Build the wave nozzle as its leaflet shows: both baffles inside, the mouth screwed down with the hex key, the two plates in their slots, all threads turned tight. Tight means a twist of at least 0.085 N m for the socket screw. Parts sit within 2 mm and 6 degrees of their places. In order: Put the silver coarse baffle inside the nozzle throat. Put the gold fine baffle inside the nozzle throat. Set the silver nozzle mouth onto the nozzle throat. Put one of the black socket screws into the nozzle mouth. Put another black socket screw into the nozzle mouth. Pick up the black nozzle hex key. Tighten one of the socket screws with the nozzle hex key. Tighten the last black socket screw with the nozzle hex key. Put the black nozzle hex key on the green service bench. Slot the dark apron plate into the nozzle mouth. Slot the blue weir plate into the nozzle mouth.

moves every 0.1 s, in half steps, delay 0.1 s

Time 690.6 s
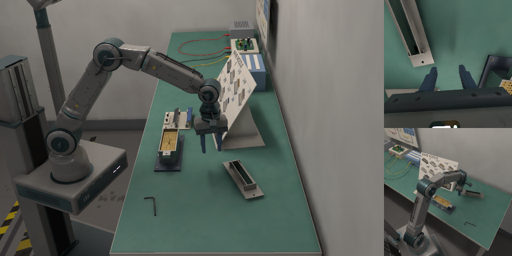C529 R511708577500600499402499480046e432623594

R580514446502488498500
R561512459502490498500
R540508473500494500500
R521502486
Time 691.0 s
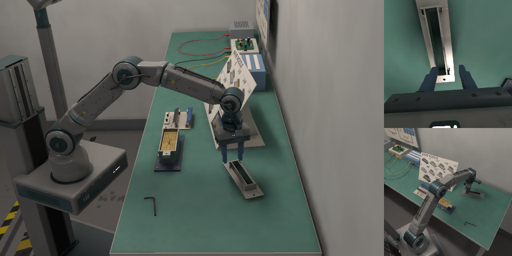C529 R526711566500600500404500472046e443635587

R512502492
R505500497500498498500
hold
R500500500
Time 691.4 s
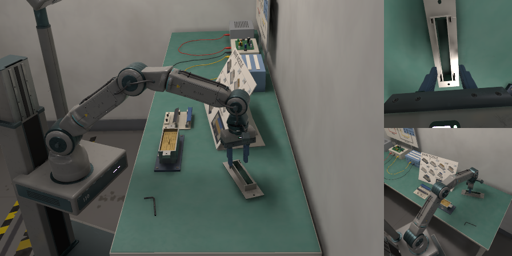C529 R529711565500600500404500471046e445637587

hold
hold
R505508487
R511516474
R514528468500502502500
